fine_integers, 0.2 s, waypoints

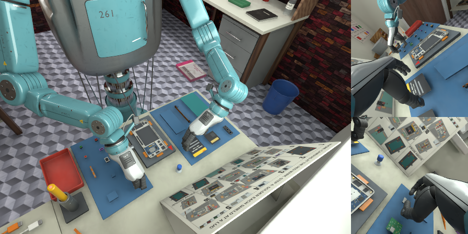R 524 -178 23, 0 0 -100, 100 0 0, 9, tips 17 30 106, 18 64 108, 6 43 74. L 524 65 51, 1 0 -100, -9 100 0, 81, tips 15 1 124, 21 -94 125, 4 -94 125. Base. Camera 761 -257 641, -47 42 -77, 58 81 9
52430,-17760,2331,-22216,-22204,3,885,1726,2960,10642,1765,6383,10751,641,4307,7359,52396,6542,5134,-1383,31313,-61,8085,1514,141,12416,2122,-9447,12520,384,-9440,12537,0,0,0

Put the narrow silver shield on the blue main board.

52381,-17797,1092,-22230,-22204,-11,875,1720,2955,10642,1813,6310,10826,638,4331,7293,52413,6573,5127,-1384,31314,-62,8085,1528,187,12421,2113,-9401,12554,390,-9407,12537,-1,2,0
